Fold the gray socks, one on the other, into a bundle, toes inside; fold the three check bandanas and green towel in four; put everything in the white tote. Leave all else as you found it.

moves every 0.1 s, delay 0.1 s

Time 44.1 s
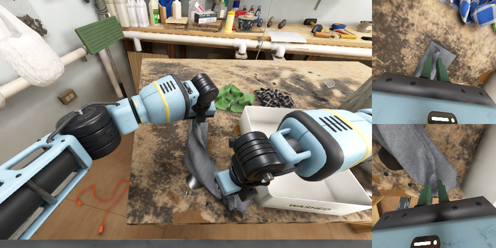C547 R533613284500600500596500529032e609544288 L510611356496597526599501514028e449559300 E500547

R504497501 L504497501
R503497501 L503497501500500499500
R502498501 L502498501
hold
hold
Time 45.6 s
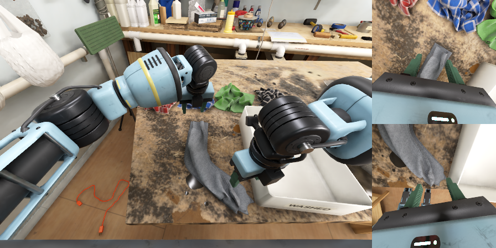C547 R540592287499600500596501527060e618533280 L504590355497596526599500512060e439548302 E500547

R511484506500502500500e508491490 L476485495500502500500
R512485506500502500500 L473487495499502500500
R512486506500502500500 L470488495499502500500
R513487508 L467489494500502500500
R513488508500502499500 L465490493500503500500
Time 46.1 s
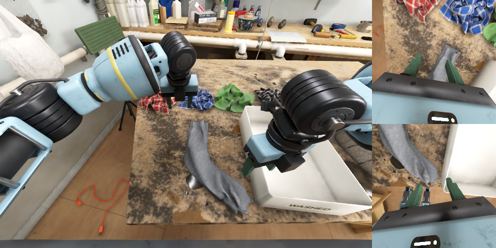C547 R546584291499600500597501523060e623530275 L490582352498597526600500508060e423547302 E500547

R514489508 L462491493
R514490509500502500500 L459492493499502501500
R515492509 L456493492499502501500e461497487
R516493510500502500500 L454494492500502500500e459497484
R517495511 L451496491500502500500
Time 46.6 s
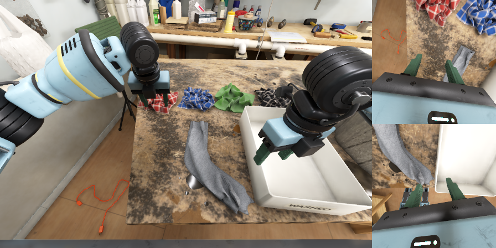C547 R554579295499600500598500520060e628529269 L468578348499596526600500504060e402546295 E500547

R516497510500501500500 L451498491500502500500
R514498508500501500500 L458498492499502500500
R510499506500501499500 L469499494
R506500504500501499500 L484500497
L495500500
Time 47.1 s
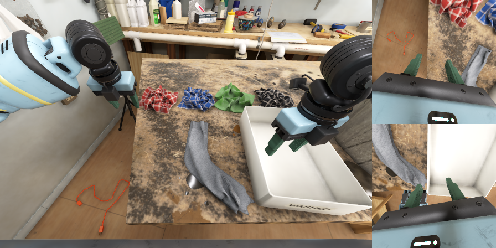C547 R561578300500600500598500518060e630531266 L446577344500597526600500501060e387548287 E500547

hold
hold
R489503496500499500493
R477508491500498500500
R468514488500496500500e483496521
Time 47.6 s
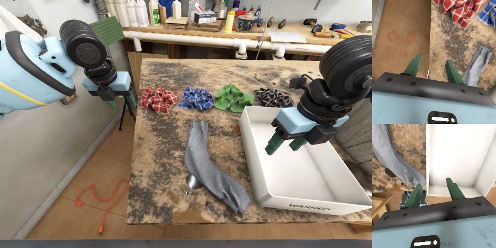C547 R558579299500600500598500519054e628531269 L446577344499597526600500501060e387548287 E500547

R465518486500495500493
R468521485500496500500
R472524485500496501493
R478527486500495501500
R483529487500495500493
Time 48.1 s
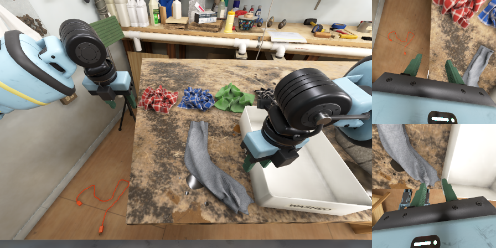C547 R542589291500600500596500527039e618533281 L446576344499597526600500501060e387547287 E500547

R487533488500495500500
R490536489500496500500e490517510
R494531491500496501500e492515506
R497523493e496511503
R499513496500499500500e500509501
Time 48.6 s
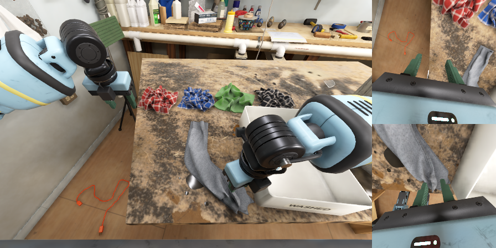C547 R536606285500600500594500534032e613541285 L446577344499597526600500501060e387548287 E500547

Re499503501
hold
hold
hold
hold
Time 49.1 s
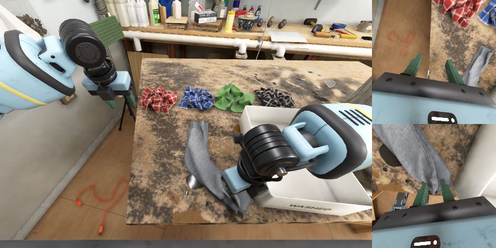C547 R536608285500600500594500535032e613541285 L446576344500597526600500501060e387547287 E500547

R501507499
R502513497
R502515496
R502514497
R502515496499500500500
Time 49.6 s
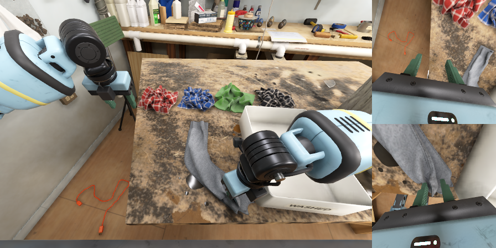C547 R537613283500600500594500535032e613545285 L446576344499597526600500501060e387547287 E500547

R502514496
R501509498
hold
hold
R500500500500500500497
hold
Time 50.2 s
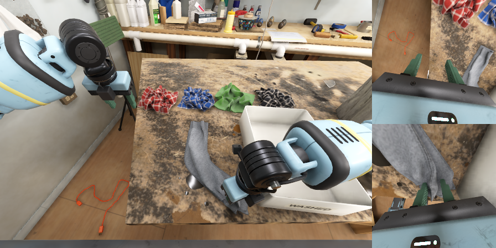C547 R537618282500600499594500535032e613548285 L446576344499597526600500501060e387547287 E500547

R500500500500500500497
R500500500500500500497
hold
R500500500500500500497
hold
